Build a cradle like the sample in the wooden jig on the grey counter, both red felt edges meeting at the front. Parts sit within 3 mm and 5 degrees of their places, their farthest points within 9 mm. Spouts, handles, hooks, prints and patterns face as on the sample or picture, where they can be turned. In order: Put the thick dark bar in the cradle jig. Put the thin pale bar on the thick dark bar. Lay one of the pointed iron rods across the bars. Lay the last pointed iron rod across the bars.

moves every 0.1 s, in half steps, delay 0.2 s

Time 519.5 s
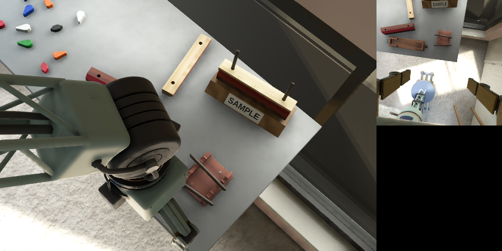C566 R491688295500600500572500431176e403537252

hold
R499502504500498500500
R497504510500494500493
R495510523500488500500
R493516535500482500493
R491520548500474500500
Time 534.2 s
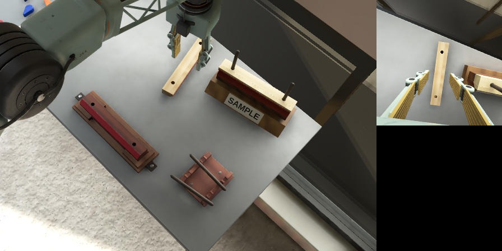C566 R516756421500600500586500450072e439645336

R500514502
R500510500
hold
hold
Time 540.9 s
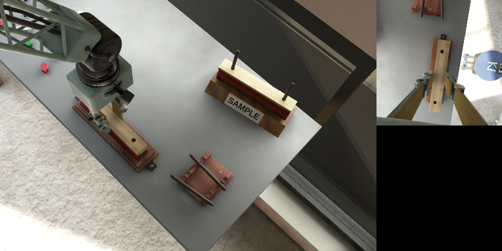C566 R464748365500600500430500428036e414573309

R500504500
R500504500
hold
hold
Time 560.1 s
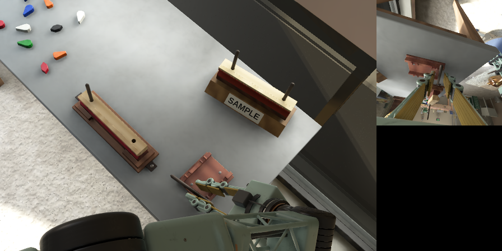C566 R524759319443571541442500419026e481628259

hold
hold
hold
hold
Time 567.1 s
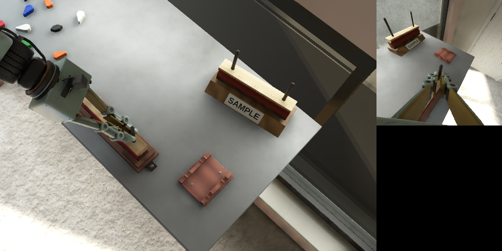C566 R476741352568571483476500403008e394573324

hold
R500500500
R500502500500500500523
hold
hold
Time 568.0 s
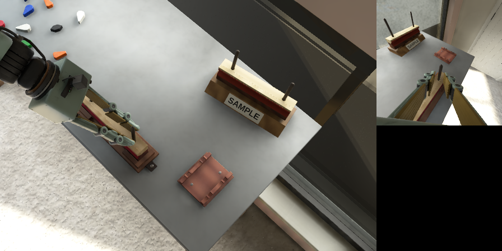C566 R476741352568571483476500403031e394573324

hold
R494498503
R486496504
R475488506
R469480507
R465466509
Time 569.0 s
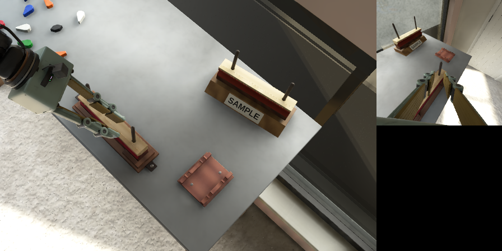C566 R465729355569571484476501403031e383564321

R484444504
R490460503
R494476501
R498492500
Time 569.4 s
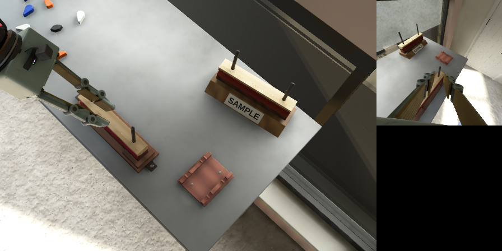C566 R461717356568571484476501403031e377556314

hold
hold
hold
hold
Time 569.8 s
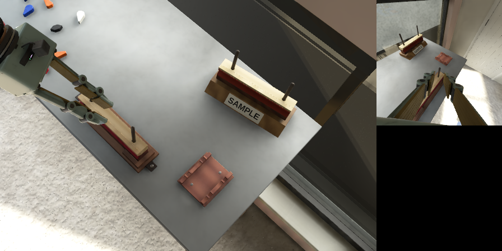C566 R461716356568571483476500403031e377556313

hold
hold
hold
hold
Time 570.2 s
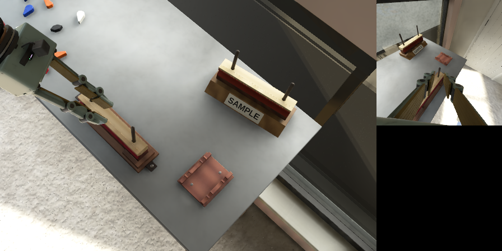C566 R461716356568571483476500403031e377556313

hold
hold
hold
hold
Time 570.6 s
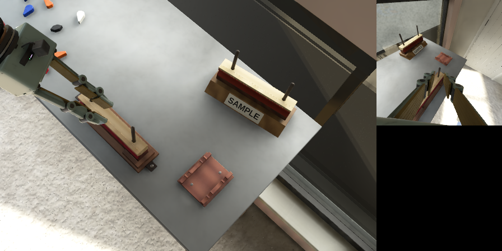C566 R461716356568571483476500403031e377556313

done
